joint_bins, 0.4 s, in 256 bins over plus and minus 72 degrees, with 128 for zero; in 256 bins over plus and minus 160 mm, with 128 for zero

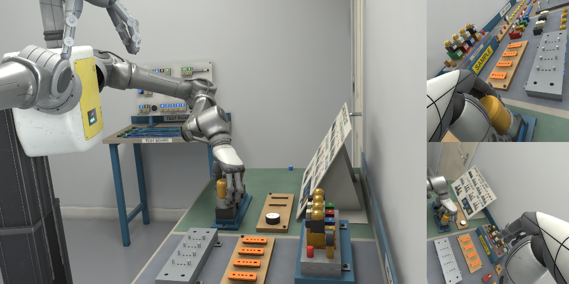R joints 156 134 -97 120 -65 107 -172, 264 -422 522, 0 0 -100, 94 34 0, 104, tips 9 -10 133, 25 112 135, 7 113 135, -11 113 131. L joints 64 35 -86 119 42 -49 51, 483 -92 81, -12 -7 -99, -50 87 0, 41, tips 14 -21 134, 26 -78 136, 6 -79 136, -11 -47 60. Torso joints 810. Base. Camera 464 -1282 535, 0 97 -24, 100 -2 -8

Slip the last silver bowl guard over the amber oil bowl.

128 128 128 128 128 128 128 255 128 128 128 128 128 128 128 128 128 128 128 128 127 128 129 129 125 127 131 110 128 132 128 128 125 128 128 125 128 128 128 128 128 128 128 128
